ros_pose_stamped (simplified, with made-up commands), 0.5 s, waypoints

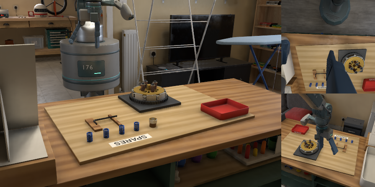R 462 17 244, 0 0 -100, 0 100 0, 90. Base. Camera 1677 -13 431, -93 18 -32, 18 98 1
pose: {position: {x: 0.4621, y: 0.0166, z: 0.2445}, orientation: {x: 0.000, y: -1.000, z: -0.001, w: 0.001}}
gripper: {position: 0.0900}
base: {forward: 0.0000, left: 0.0000, turn_left: 0.000}

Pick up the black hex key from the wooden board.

pose: {position: {x: 0.4619, y: 0.0179, z: 0.2446}, orientation: {x: 0.000, y: -1.000, z: 0.000, w: 0.000}}
base: {forward: 0.0877, left: 0.0306, turn_left: 0.259}
